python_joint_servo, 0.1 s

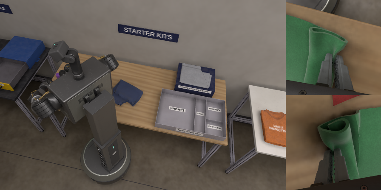R joints 44 -4 -29 27 -55 -71 -47, 536 -121 22, -15 -9 -98, -84 -51 17, 6. L joints 50 -1 -78 46 -71 -26 68, 457 26 21, -15 -9 -98, 84 51 -18, 7. Torso joints 938. Base. Camera -761 376 1681, 36 -46 -81, -74 -67 5
right.servo_j([0.769, -0.063, -0.508, 0.470, -0.957, -1.232, -0.817])
right.gripper.move(0.006)
left.servo_j([0.865, -0.013, -1.365, 0.811, -1.232, -0.459, 1.194])
left.gripper.move(0.007)
torso.move(0.938)
base.move(0.000, 0.000, 0.000)

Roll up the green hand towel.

right.servo_j([0.763, -0.059, -0.510, 0.474, -0.959, -1.230, -0.814])
right.gripper.move(0.007)
left.servo_j([0.860, -0.016, -1.367, 0.808, -1.229, -0.461, 1.194])
left.gripper.move(0.008)
